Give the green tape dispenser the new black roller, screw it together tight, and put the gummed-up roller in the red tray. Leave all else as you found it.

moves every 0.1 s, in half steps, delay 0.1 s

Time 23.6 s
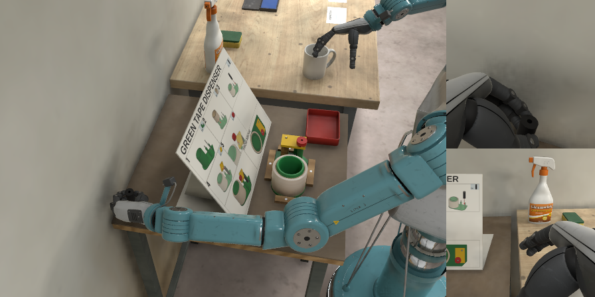C547 R574701530465577446416500555096t515488623i523606624m506606625e680671568 L431732427479550584597500524016t515470624i524439625m506438625e537708388

hold
L501500490
L501498477
L500498458
L504498445
L517496436500502500500
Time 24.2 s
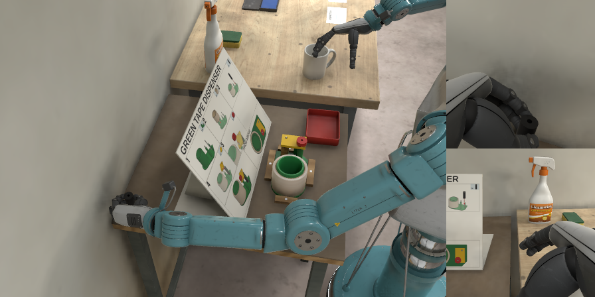C547 R574701530465577446416500555096t515488623i523606624m506606625e680671568 L431732421479550584597500524016t515470624i524439625m506438625e538707384

L532494435500506500500
L557492448498510499500
L577490465496512499500
L591490475496514499500
L596488479498516499500
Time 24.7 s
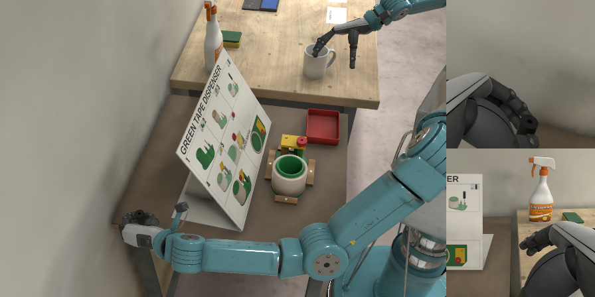C547 R574701530465577446416500555096t515488623i523606624m506606625e680671568 L445730407485552584598500517016t515470624i524439625m506438625e550715369

L598490482498518499500
L597490483498518499500
L598490486496518499500t500489497i499504499m499507497
L598488488496518499500
L597486492496518499500
